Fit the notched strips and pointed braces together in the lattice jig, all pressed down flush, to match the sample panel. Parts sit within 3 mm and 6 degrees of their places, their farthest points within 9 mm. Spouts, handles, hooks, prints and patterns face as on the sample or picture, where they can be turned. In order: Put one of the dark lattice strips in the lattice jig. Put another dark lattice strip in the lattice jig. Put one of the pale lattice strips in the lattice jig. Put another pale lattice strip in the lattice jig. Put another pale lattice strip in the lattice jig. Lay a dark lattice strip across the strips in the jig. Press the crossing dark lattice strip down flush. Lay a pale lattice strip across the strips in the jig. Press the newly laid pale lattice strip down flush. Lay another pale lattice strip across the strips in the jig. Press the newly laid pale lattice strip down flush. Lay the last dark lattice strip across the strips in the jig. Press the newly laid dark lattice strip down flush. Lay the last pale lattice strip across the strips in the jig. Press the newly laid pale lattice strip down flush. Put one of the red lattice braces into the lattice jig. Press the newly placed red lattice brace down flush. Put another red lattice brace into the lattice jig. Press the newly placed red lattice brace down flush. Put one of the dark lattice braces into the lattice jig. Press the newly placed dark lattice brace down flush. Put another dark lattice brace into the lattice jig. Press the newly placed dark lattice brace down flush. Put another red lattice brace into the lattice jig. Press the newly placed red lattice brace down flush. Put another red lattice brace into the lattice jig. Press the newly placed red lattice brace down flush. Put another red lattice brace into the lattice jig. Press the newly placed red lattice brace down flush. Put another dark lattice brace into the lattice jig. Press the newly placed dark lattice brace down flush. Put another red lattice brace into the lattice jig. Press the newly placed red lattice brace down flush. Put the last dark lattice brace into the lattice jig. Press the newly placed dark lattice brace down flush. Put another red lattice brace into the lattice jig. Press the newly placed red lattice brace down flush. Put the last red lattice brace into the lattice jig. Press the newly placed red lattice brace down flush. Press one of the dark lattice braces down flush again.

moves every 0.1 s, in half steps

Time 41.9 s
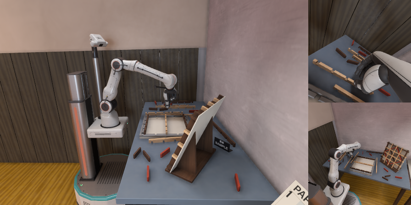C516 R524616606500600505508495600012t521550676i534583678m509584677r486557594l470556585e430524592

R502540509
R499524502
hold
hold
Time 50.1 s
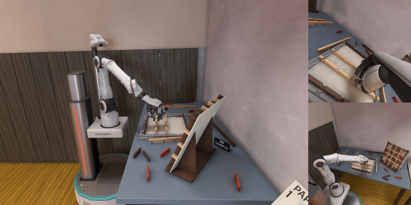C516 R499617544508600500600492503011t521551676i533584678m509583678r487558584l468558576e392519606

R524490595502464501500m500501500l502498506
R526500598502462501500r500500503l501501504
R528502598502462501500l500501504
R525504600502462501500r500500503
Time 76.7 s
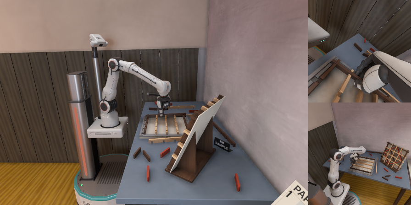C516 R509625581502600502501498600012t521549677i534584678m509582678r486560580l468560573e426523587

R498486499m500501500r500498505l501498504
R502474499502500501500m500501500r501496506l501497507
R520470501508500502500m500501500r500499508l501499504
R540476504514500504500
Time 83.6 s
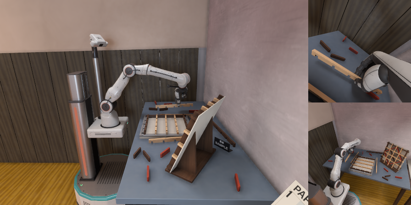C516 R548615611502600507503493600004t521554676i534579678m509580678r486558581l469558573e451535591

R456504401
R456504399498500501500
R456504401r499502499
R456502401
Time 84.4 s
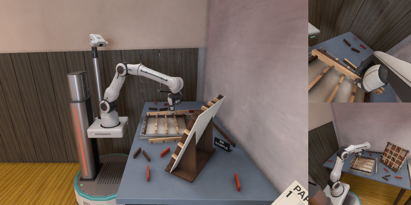C516 R529615569503600507505493600004t521554676i534579678m509580678r485561580l469559572e441531578

R471514436
R481522462
R492518483
hold
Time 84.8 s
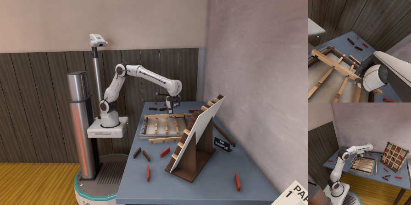C516 R526618562502600507505493600004t521554676i534579678m509580678r485561580l469559572e441532575

hold
R498502501
R498508499502504499500
R499512498507506498500
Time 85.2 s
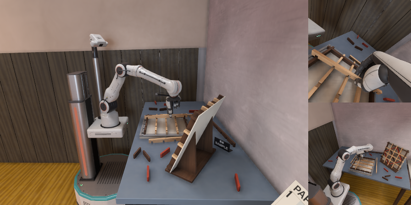C516 R526619562502600508506492599004t521554676i534579678m509580678r485561580l469559572e441532575

R499514498
R498516499
R498514499500502500500
R499512498
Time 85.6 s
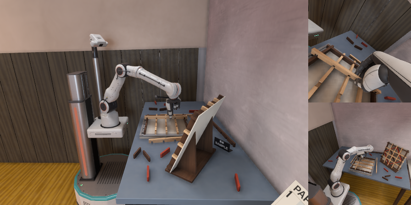C516 R526621562502600509508490599004t521554676i534579678m509580678r485561580l469559572e441533574

R498510501
R499510504
R499508502
R500510500
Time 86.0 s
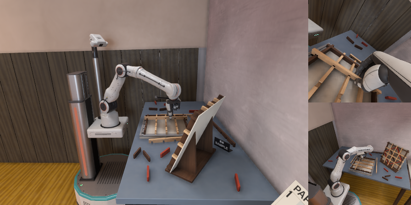C516 R526623562502600509508490599004t521554676i534579678m509580678r485561580l469559572e442533574

R500514500499500502500t504527490m499487493
R500516500501500504500
R501514498501498504500
R502512499
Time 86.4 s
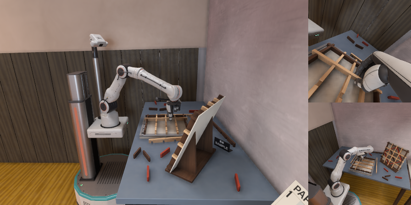C516 R526625562500600510508490599004t521554677i534579678m509580678r485561580l469559572e444535573

R500506500499500502500
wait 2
Rt503521493i497489496m499490495
Rt501507498i499496499m500497499
Rt500499500i500501500m500501500
R500504500t500499500i500501500m500501500
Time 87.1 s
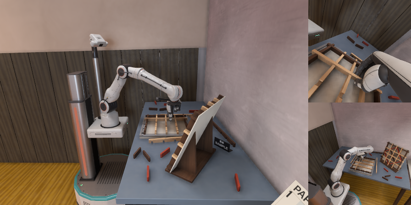C516 R526626562499600510508491599008t521552677i534580679m509581678r485561580l469559572e444535573

Rt500498500i500502500m500502500
Rt500498500i500502500m500502500
Rt500497500i500503500m500503500
Rt500498500m500502500
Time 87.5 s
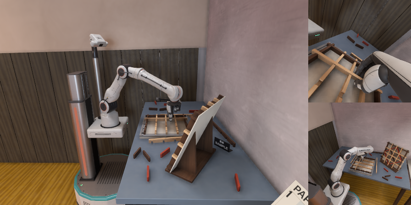C516 R526626562499600510508491599013t521549677i534583679m509584678r485561580l469559572e444535573

Rm500500499r500497504l501498505
Rt501500500m500499500r501497509l500498504
R498498501i500500499r501497509l500497508
R498486501r501500503l500499505
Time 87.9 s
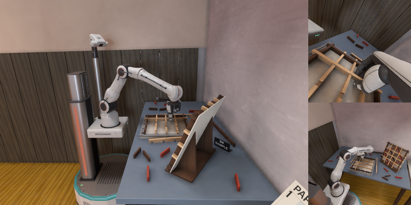C516 R526625562499600510508491599014t521549677i534583678m509583678r486557589l469556579e444535573

R498472501r500500503l501500504
R490466506499500498500r499500503l501500502
R478470513l501500502
R458484524t500501500r500500503l500500502
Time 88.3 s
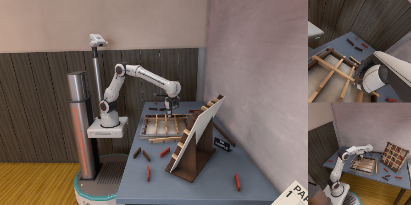C516 R523619564500600509508491599014t521549677i534584678m509583678r486557591l469556582e440532575

R446500531r500500503l500500502
R461510523
R485514509499500502500l501499501
R498518499
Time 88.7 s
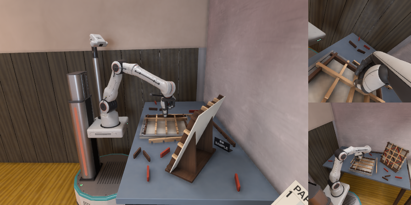C516 R516620568500600508508492599012t522550677i534584678m509583678r486557594l470556584e434528579

R501516498
R499518498
R499518498t499498500
R498520499
Rt499496501
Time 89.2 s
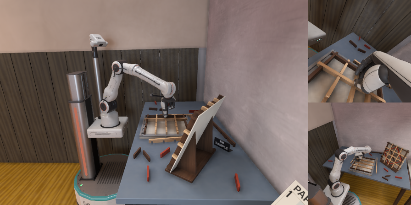C516 R516621567500600508508492599010t522552675i534584678m509583678r486557594l470555584e434528578

hold
Rt499495502
R499516502t499494502
R499506502t499493502
R501494504
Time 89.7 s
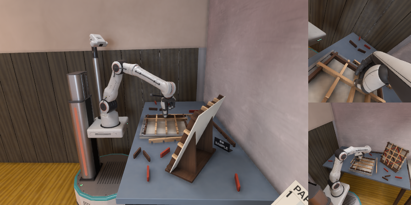C516 R516621567499600508508492599013t521550677i534584678m509583678r486557594l470555584e434528579

R509478513t499494502
R520468524t500499500
R540478546t500503499
R555494564t501504499
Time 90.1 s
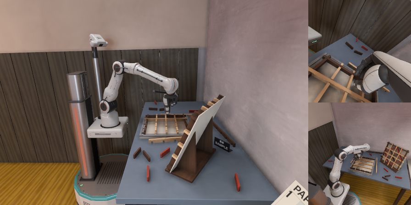C516 R523616575499600508508492599015t521548677i534584678m509583678r486557594l470555584e435528580

R563502575498502499500
R564500577
R565500575
R567502576
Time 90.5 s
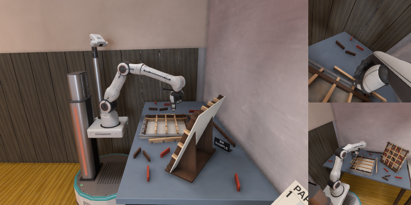C516 R537616591498600507509493599013t521549677i534584678m509583678r486557594l470555584e443531584

R565502575
R565500575501502496500
R563500575
R558502569
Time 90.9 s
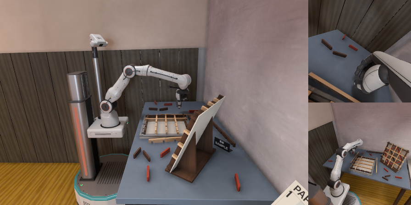C516 R551616607499600507509494599013t521549677i534584678m509583678r486557594l470555584e452536588

R549502557
R537502541499502496500
R519500522
R506500508
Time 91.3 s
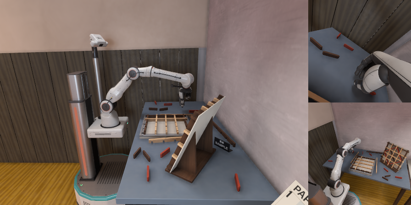C516 R557616614500600506510494599013t521549677i534584678m509583678r486557594l470555584e458541591

hold
hold
B501499500
R499500498500500500500 B506493500
